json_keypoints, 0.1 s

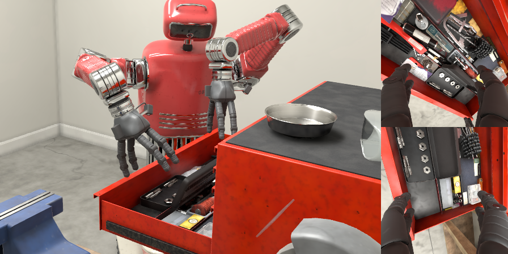R 776 -249 155, 17 41 -90, 73 56 39, 126, tips 18 -74 147, 18 74 147, -18 74 147, -18 -74 147. L 605 -9 178, 22 -1 -98, 98 -5 22, 126, tips 18 72 147, 18 -74 147, -18 -74 147, -18 74 147. Camera 1943 -449 658, -92 24 -32, 24 97 4
{"right": {"points": [755.8, -298.1, 262.6, 722.3, -289.5, 126.4, 828.9, -207.7, 183.7], "thumb": [18.5, -74.2, 146.5], "index": [18.4, 73.7, 146.7], "middle": [-18.4, 73.7, 146.7], "ring": [-18.4, -73.7, 146.7]}, "left": {"points": [579.3, -7.5, 294.8, 676.5, -12.4, 193.4, 534.0, -5.6, 161.8], "thumb": [18.4, 72.4, 147.2], "index": [18.4, -73.9, 146.7], "middle": [-18.4, -74.0, 146.6], "ring": [-18.4, 74.2, 146.7]}}

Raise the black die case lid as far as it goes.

{"right": {"points": [744.0, -315.4, 288.9, 710.3, -306.8, 152.8, 817.0, -225.0, 210.0], "thumb": [19.0, -74.6, 146.7], "index": [18.4, 73.6, 146.7], "middle": [-18.4, 73.6, 146.7]}, "left": {"points": [561.7, -18.9, 315.4, 658.4, -23.6, 213.5, 515.7, -16.8, 182.7], "thumb": [18.4, 74.4, 146.3], "index": [18.4, -73.8, 146.9], "middle": [-18.4, -73.8, 147.0], "ring": [-18.4, 74.1, 146.8]}}
